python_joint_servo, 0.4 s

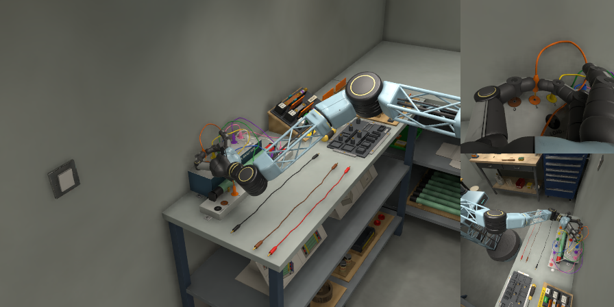R joints 18 88 56 75 7 -75 24, 1079 59 143, 93 -38 -5, -37 -92 14, 3, tips 0 -16 160, 30 94 176, 0 10 160, -30 102 174. Torso joints 604. Base. Camera 141 1331 1099, 46 -71 -52, -86 -51 -7
arm.servo_j([0.319, 1.527, 0.976, 1.305, 0.117, -1.312, 0.426])
arm.gripper.move(0.003)
arm.move_thumb(0.000, -0.016, 0.160)
arm.move_index(0.030, 0.094, 0.176)
arm.move_middle(0.000, 0.010, 0.160)
arm.move_ring(-0.030, 0.102, 0.174)
torso.move(0.604)
base.move(0.000, 0.000, 0.000)

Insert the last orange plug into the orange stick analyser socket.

arm.servo_j([0.315, 1.540, 0.969, 1.294, 0.109, -1.309, 0.436])
arm.gripper.move(0.000)
arm.move_thumb(0.000, 0.004, 0.145)
arm.move_middle(0.000, -0.018, 0.139)
arm.move_ring(-0.030, 0.108, 0.170)
